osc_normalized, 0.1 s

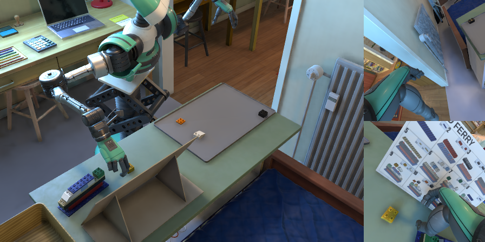R 300 -639 80, -2 -1 -100, 92 -39 -1, 41, tips 14 19 124, 24 75 125, 6 75 125, -10 40 66, -21 39 59. L 362 436 210, 0 0 -100, -100 0 0, 96, tips 15 12 123, 21 -106 124, 4 -106 125, -13 -107 122, -28 -104 102. Base. Camera 876 -1442 1115, -29 71 -64, 92 38 1

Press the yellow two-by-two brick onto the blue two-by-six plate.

[0.001, 0.101, -0.030, 0.000, 0.000, 0.000, 0.14, 0.000, 0.000, 0.000, 0.000, 0.000, 0.000, 0.000, 0.000, 0.000, 0.000, 0.000, 0.000, 0.000, 0.000, 0.000, 0.000, 0.000, 0.000, 0.000, 0.000, 0.000, -1.00, 0.000, 0.000, 0.000, 0.000, 0.000, 0.000, 0.000, 0.000, 0.000, 0.000, 0.000, 0.000, 0.000, 0.000, 0.000, 0.000, 0.000, 0.000]
